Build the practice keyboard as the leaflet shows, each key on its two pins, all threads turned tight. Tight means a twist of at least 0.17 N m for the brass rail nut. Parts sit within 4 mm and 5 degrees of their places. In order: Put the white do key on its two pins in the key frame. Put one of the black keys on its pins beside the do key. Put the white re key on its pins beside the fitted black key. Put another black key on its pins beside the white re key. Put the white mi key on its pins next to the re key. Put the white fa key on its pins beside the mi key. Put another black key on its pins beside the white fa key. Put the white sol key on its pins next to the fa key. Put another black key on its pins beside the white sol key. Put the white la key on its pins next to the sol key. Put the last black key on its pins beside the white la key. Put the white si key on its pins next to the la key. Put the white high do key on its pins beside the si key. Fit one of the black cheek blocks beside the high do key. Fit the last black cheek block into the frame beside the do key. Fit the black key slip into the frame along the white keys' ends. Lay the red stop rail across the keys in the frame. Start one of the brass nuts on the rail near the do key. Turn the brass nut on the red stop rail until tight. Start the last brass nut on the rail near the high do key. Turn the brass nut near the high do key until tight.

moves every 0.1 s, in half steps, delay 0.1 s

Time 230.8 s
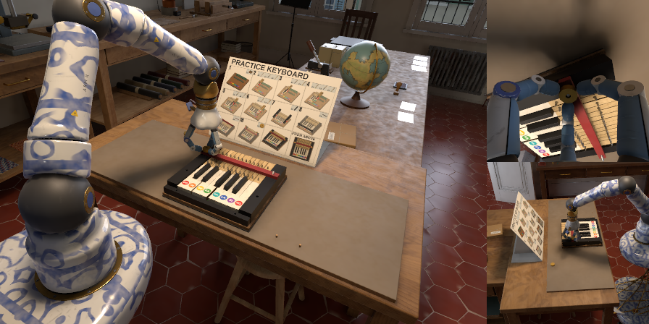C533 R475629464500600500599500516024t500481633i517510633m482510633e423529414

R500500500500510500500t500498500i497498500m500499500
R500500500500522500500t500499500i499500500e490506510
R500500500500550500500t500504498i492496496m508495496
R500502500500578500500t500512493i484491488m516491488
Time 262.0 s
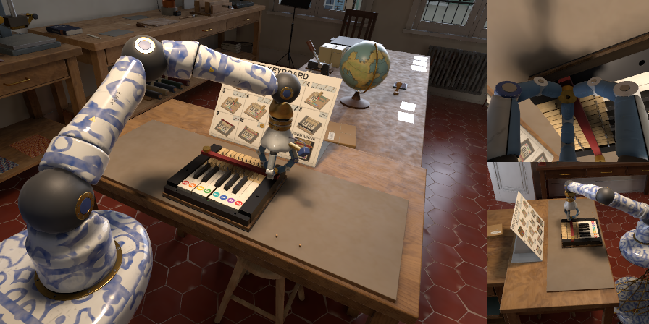C533 R525629438500600500402500482019t500482631i515508631m485509631e446551429

hold
R501502499499498501500t500510494i484494489m514491489
Rt500503498i494498497m506497497
R500502497500496500500t500499500i501500500m500500501
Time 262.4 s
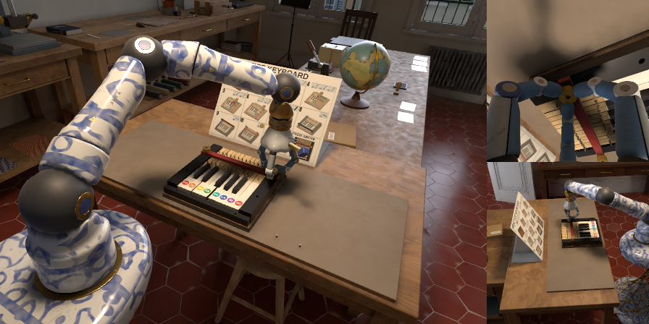C533 R525629438500600500401500483019t500482631i515508631m484509631e446551429

R500500497500488500500t500498500m499501500
R501500499500474500500t500498500i502501500m499501500
R501500499500438500500t500498500i502501500m498501500e504492493
R501498499500404500500t500496500i504502500m497502500
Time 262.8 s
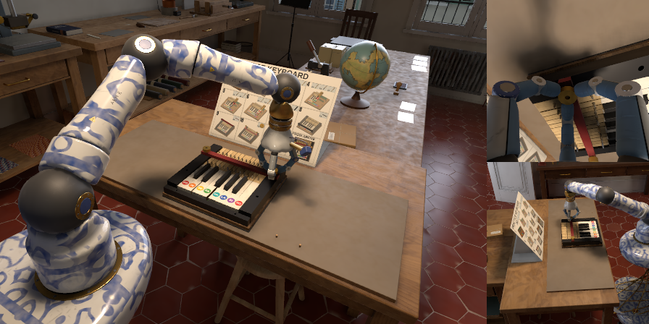C533 R525629438500600500405500468023t500480631i516509631m482510632e446551428

R500498500501386501500m497502499
R499498501503382500500m498501500
R500498500501382499500t500499501i502501501m499501501
R500498500501382499500t500499501i501501501e509478480
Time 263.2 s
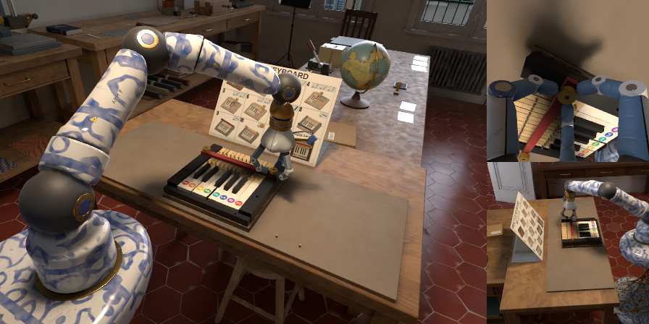C533 R525629438500600500460500408030t500477631i520511631m480511631e448546424

R500500500500382500500i501501501
R500500500500382500500
R500498500501384499500
R500498500503384500500
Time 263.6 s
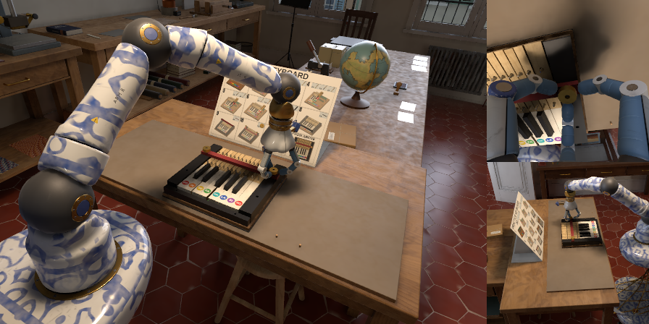C533 R525629438500600500545500411032t500476632i521512632m479512633e450541419

R500498500501382501500
R500498500500382500500
R500500500501382499500e513486479
R500498500501382499500
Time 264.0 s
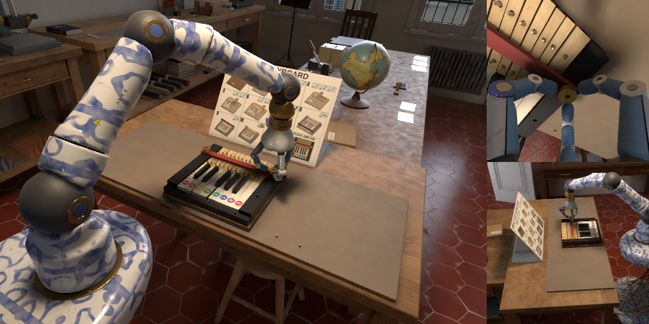C533 R525629438500600500598500478032t500476632i521512632m479512633e454537413

R500500500500382500500
R501498499500382500500
R500498500500382500500
R500498500500382500500
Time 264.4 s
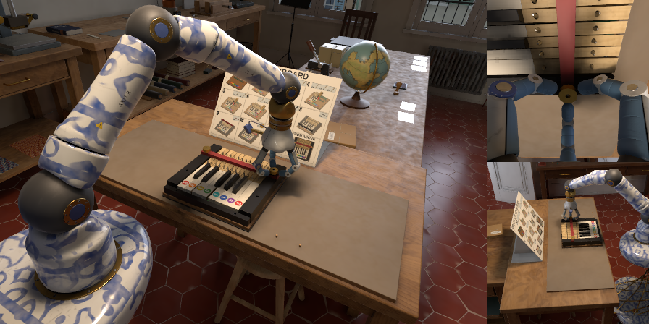C533 R525629438500600500579500561032t500476632i521512632m479512633e457534408

R500500500500382500500
R500500500500384500500
R500498500500382500500e514496480
R500498500500382500500
